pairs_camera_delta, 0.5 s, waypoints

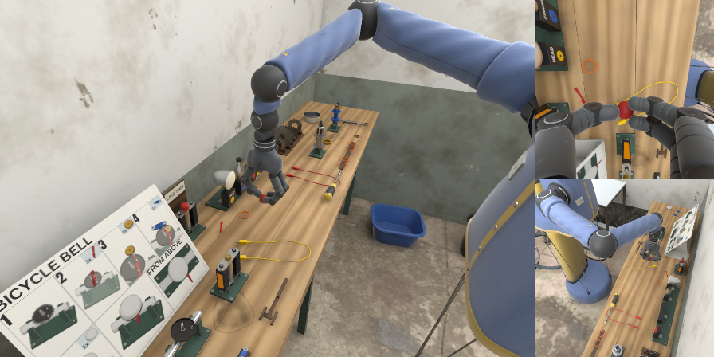R -13 61 982, -2 84 54, 88 27 -39, 12, tips 0 -19 159, 15 14 160, -15 17 160. Base. Camera 736, 2 -84 -54

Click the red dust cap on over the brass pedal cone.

position x=-69 y=+82 z=-131 rotation rx=-0.2 ry=-2.5 rz=-2.1 grip=-12 thumb thumb_x=+0 thumb_y=+3 thumb_z=-2 index index_x=+0 index_y=-1 index_z=-1 middle middle_x=+0 middle_y=-5 middle_z=-3 | base forward=+0 left=+0 turn_left=+0.0
